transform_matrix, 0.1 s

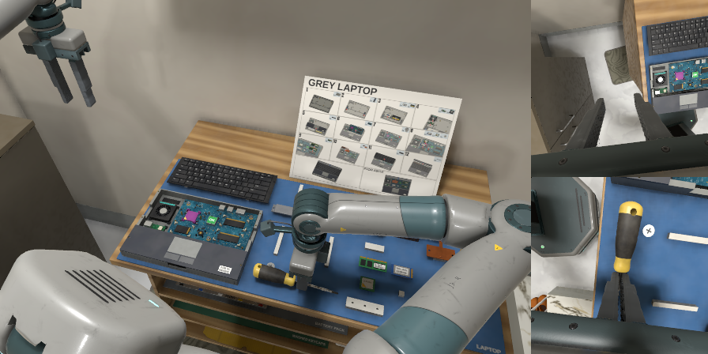R 423 -223 856, 0 0 -100, 98 -20 0, 5. L 693 328 1151, 0 -2 -100, -19 -98 2, 52. Base. Camera -56 -180 1696, 69 6 -72, 8 -100 0
right matrix: 0.197 0.980 -0.002 0.423 0.980 -0.197 0.003 -0.223 0.002 -0.003 -1.000 0.856; gripper: 0.005
left matrix: 0.982 -0.188 -0.002 0.693 -0.188 -0.982 -0.016 0.328 0.001 0.016 -1.000 1.151; gripper: 0.052
base: 0.000 0.000 0.000

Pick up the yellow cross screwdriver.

right matrix: 0.197 0.980 0.010 0.428 0.979 -0.197 0.045 -0.218 0.046 0.001 -0.999 0.897; gripper: 0.000
left matrix: 0.982 -0.187 -0.018 0.665 -0.188 -0.977 -0.097 0.272 0.000 0.099 -0.995 1.139
